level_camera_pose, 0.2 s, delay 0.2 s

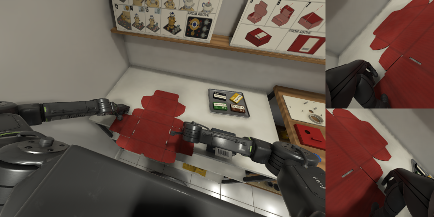R 124 624 263, -2 99 -10, 21 11 97, 28, tips 13 12 91, 13 68 92, 5 37 62, -8 34 56, -18 33 50. L -238 624 377, -4 99 -10, -39 -11 -92, 28, tips 13 -11 91, 13 -67 91, 5 -37 63, -8 -34 55, -18 -33 50. Base. Head 18 55. Camera 1419, 0 82 57, 100 0 0
R531656316498599490521511597028t500500500i500500500m500500500r500500500l500500500 L440656344496599490461489408028t500500500i500500500m500500500r500500500l500500500 B500500500 E500500

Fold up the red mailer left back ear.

Li500499500m500501500l500500499 B448500502
